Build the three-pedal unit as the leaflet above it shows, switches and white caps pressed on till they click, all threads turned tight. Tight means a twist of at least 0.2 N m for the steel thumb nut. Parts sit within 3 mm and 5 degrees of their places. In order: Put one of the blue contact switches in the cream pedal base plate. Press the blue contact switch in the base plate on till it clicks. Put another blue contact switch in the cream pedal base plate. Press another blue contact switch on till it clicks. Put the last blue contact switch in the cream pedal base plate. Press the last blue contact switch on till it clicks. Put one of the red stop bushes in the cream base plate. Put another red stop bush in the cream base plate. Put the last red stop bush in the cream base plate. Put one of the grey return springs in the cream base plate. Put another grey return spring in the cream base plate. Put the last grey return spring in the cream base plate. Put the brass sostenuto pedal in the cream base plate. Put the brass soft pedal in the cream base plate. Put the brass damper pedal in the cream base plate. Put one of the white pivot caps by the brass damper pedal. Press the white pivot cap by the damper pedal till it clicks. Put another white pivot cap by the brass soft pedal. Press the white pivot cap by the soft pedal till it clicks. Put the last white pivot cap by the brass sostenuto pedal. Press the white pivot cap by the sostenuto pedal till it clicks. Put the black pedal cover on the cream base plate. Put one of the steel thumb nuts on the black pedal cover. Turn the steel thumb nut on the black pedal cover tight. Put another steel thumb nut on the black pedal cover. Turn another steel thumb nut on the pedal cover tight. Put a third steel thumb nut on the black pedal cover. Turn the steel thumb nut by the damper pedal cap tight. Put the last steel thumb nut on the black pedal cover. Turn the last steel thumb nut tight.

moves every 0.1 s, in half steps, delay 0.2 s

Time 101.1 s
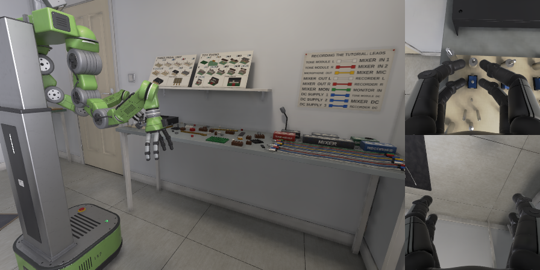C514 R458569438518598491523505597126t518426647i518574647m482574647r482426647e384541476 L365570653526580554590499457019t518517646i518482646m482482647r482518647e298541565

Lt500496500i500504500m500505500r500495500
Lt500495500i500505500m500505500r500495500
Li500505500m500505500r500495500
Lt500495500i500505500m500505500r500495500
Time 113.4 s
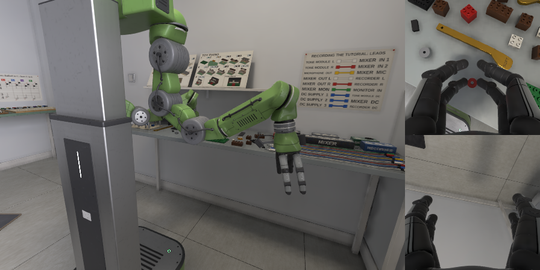C514 R570570383518598491523505597126t518426647i518574647m482574647r482426647e496541421 L484568565501582557600500498013t518514646i518485647m482485647r482515647e418540496

L486498507
L474496515
L458496526500502500500r500497499
L441494538500504500500m500503499
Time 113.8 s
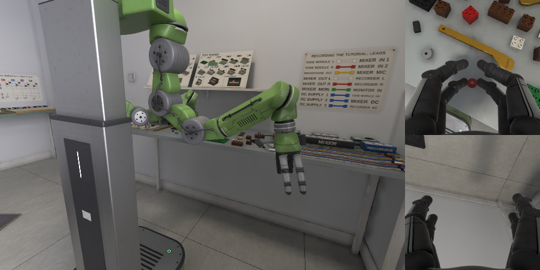C514 R570570383518598491523505597126t518426647i518574647m482574647r482426647e496541421 L483568566501582557600500498013t518514646i518485647m482485647r482515647e417540496

L426492548500504500500
L416490555500504500500
L413492557500504500500
L413490557500504500500
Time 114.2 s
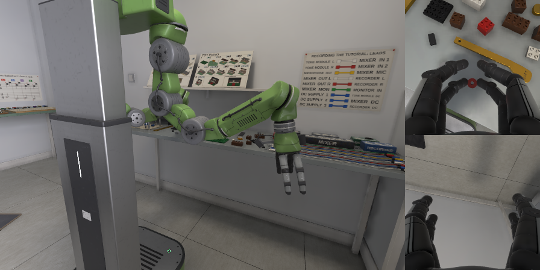C514 R570569383518598491523505597126t518426647i518574647m482574647r482426647e496541421 L470567575503582557600500495013t518514646i518485647m482485647r482515647e410542497

L414490558501504502500r500496499
L411490558501504502500
L411490558502504499500m500503498
L413490557502504499500
